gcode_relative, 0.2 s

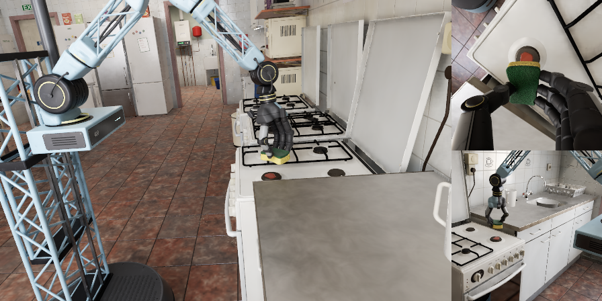R 801 14 63, 11 -9 -99, 69 73 1, 42, tips 0 -35 177, 30 31 178, 0 30 178, -30 29 178. Camera 689 -1080 467, -6 94 -34, 100 4 -8

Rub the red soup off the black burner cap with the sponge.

G91 G1 X-11.2 Y9.7 Z-34.4 A0.0 B0.0 C0.0 S27.0
